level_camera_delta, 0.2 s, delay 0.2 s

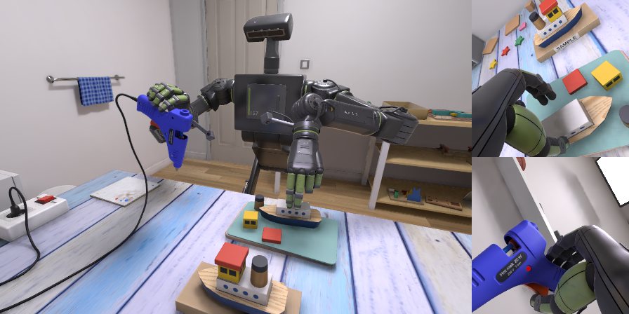R -177 93 537, -42 15 -90, 45 -82 -35, 45, tips 16 10 124, 21 69 125, 4 71 126, -13 73 121, -28 67 109. L 140 284 499, -1 100 0, 24 1 97, 55, tips 15 -12 125, 23 -81 125, 6 -82 126, -10 -42 65, -22 -40 59. Base. Camera 370, 0 34 94, 100 0 0

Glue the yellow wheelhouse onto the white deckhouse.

R499500500500500500485t500515499i500496499m500496499r500498500l500500500 L429488489501491499501t500500500i500500500m500500500r500501501l500500501 B500500500
